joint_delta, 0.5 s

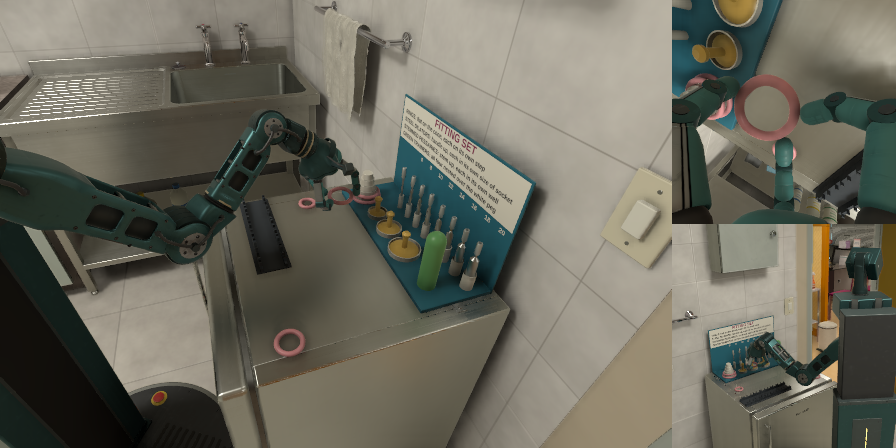R joints -60 35 97 -24 -78 -156, 417 463 91, 25 19 -95, -82 -47 -31, 56, tips 0 -55 156, 22 13 135, -24 14 137. Torso joints 613. Base. Camera 600 -256 588, -19 77 -61, 97 25 2

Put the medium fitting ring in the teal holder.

R486670167499683548485t500504500i498499499m502499499 B500500500
